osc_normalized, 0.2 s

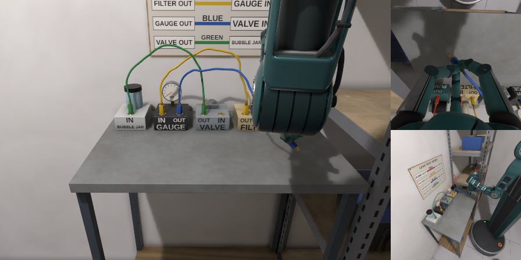R 219 -316 80, 10 -12 -99, 95 32 6, 1, tips 0 1 147, 11 7 153, -11 6 152. Base. Camera -38 253 384, 66 -61 -45, -68 -73 0

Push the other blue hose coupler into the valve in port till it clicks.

[0.143, -0.005, 0.059, 0.039, -0.210, -0.010, 0.88, 0.000, 0.000, 0.000, 0.000, 0.000, 0.000, 0.000, 0.000, 0.000, 0.000, 0.000, 0.000]
